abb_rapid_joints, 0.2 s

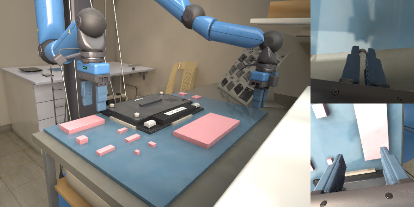R joints 5 -9 123 0 -114 -96, 363 -241 83, 0 0 -100, -100 -1 0, 60. L joints 3 50 31 0 -81 -17, 691 243 63, 0 0 -100, 25 97 0, 14. Torso joints 750. Base. Camera 879 -573 277, -62 73 -30, 75 66 5
T_ROB_R: MoveAbsJ [5.1,-9.2,123.4,0.0,-114.3,-95.8], vmax, fine, tool0;
T_ROB_R: g_MoveTo 60.1;
T_ROB_L: MoveAbsJ [2.5,50.3,31.1,-0.1,-81.3,-16.7], vmax, fine, tool0;
T_ROB_L: g_MoveTo 13.8;
Set_torso [750.4];
Set_base [0.0,0.0,0.0];

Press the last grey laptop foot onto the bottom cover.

T_ROB_L: MoveAbsJ [2.5,48.8,34.9,-0.2,-83.6,-16.7], vmax, fine, tool0;
T_ROB_L: g_MoveTo 0.5;
Set_base [-0.1,0.1,0.0];
